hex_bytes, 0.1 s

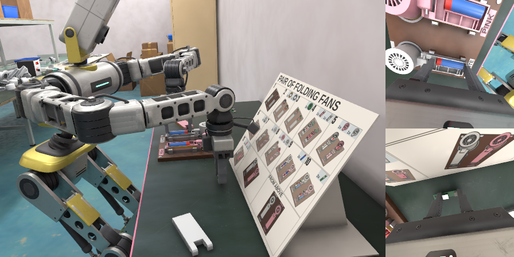R 55 381 702, 0 100 0, 9 0 -100, 34. L -70 348 1003, 0 100 0, -100 0 -6, 72. Base. Camera 1155, -2 33 94, 100 5 0

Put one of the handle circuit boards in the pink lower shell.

7E77D27367FF8018F4BF07A37D57BC801802852585800800800
